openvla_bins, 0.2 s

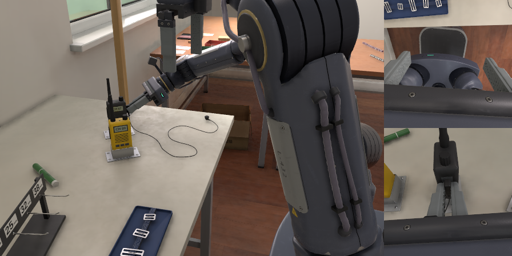R -198 -65 1115, -81 58 -2, -34 -44 83, 8. L -14 -129 614, 0 89 46, 37 -43 83, 110. Base. Camera 543, 0 -89 -46

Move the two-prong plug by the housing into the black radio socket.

128 128 128 128 128 127 70 128 128 128 128 128 128 255 128 128 128
